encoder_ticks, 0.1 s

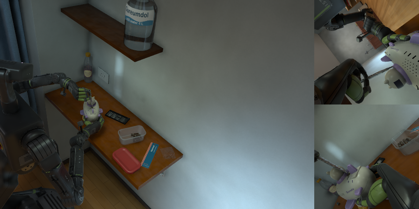R joints 10 23 -44 122 -24 -39 132, 459 18 80, 45 88 -11, 89 -46 -3, 73, tips 16 3 125, 21 92 126, 4 90 125, -12 85 121, -28 104 102. L joints 48 46 -41 121 102 -35 -116, 461 23 241, 78 -62 -7, 62 78 5, 0, tips 17 -38 106, 19 -54 107, 7 -46 62, -10 -44 55, -23 -42 50. Torso joints 354. Base. Camera -286 -1063 1271, 61 49 -62, 71 -69 14
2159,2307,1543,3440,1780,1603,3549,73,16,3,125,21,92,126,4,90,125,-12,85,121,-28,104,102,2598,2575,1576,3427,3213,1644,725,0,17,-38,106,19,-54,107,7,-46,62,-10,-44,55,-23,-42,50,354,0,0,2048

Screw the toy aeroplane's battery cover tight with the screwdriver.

2158,2306,1543,3440,1778,1604,3550,58,18,57,112,20,55,121,5,70,122,-12,85,121,-28,105,101,2620,2599,1523,3493,2952,1721,980,0,22,-57,95,26,-28,82,7,-46,62,-11,-44,54,-22,-42,50,354,0,0,2048
